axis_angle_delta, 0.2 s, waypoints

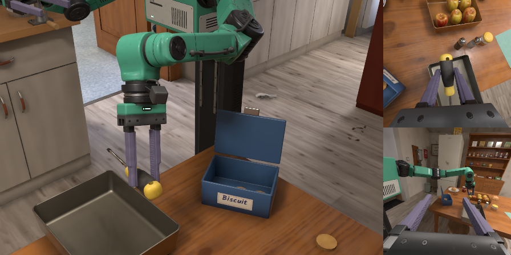R 481 -27 370, -30 95 -10, 95 30 0, 80. L 591 482 184, 29 35 -89, 95 -20 23, 33. Camera 933 982 663, -58 -63 -53, -74 68 0

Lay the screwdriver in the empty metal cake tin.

right position: 0.0 0.1 0.0; rotation: 0.62 -0.71 0.34 0.1
left position: 1.4 -2.3 -5.4; rotation: -0.35 -0.42 0.84 12.1; gripper: 2.4
